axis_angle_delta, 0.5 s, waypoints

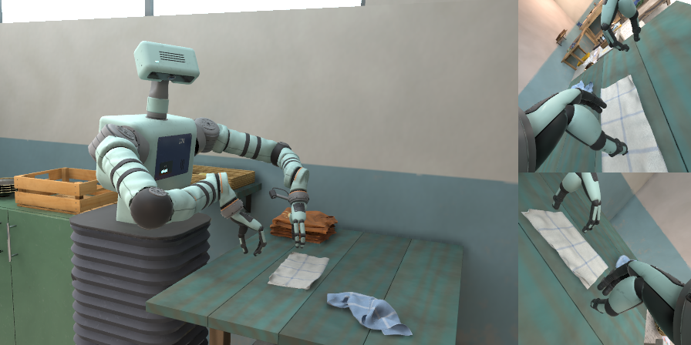R 405 -78 891, 0 0 -100, 98 19 0, 17, tips 13 25 105, 18 54 105, 3 54 105. L 479 94 884, 0 0 -100, -50 87 0, 66, tips 13 0 105, 18 -79 105, 4 -78 105. Base. Camera 926 -1256 1324, -39 91 -16, 92 40 3

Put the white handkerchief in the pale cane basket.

right position: -0.3 -0.6 -0.4; rotation: 0.01 0.04 1.00 3.2; gripper: 1.7; thumb: 0.0 0.0 0.0; index: 0.0 0.0 0.0
left position: 2.0 -3.2 -3.2; rotation: -0.03 0.00 -1.00 27.6; gripper: 6.6; thumb: 0.0 0.0 0.0; index: 0.0 0.0 0.0; middle: 0.0 0.0 0.0
base: 0.0 0.0 0.0
